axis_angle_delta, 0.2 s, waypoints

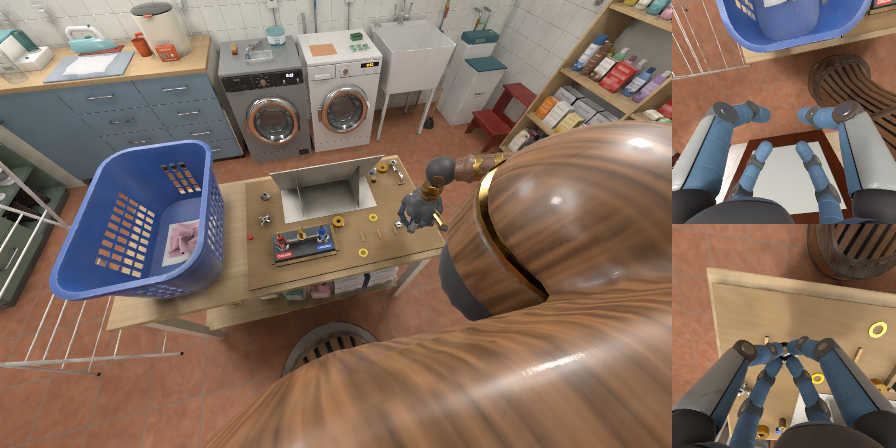R 356 -506 908, 0 -1 -100, 79 61 0, 13, tips 0 -15 180, 19 0 180, 0 18 180, -17 0 179. L 386 478 1307, 0 0 -100, 34 -94 0, 60, tips 0 40 178, 40 0 178, 0 -40 179, -40 0 178. Base. Head -28 58. Camera 93 -32 1645, 46 -25 -85, -47 -88 0

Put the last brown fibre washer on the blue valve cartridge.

right position: 4.3 10.2 3.0; rotation: 0.54 0.83 0.16 0.5; gripper: 0.0; thumb: 0.0 0.7 -0.3; index: -0.9 0.0 -0.5; middle: 0.0 -1.0 -0.5; ring: 0.9 0.0 -0.5
left position: -0.1 0.0 0.0; rotation: 0.31 0.19 -0.93 0.6; gripper: 6.0; thumb: 0.0 -0.1 0.1; index: 0.1 0.0 0.1; middle: 0.0 0.0 -0.1; ring: -0.1 0.0 0.1
base: 0.0 0.0 0.0
head: 0.5 0.0
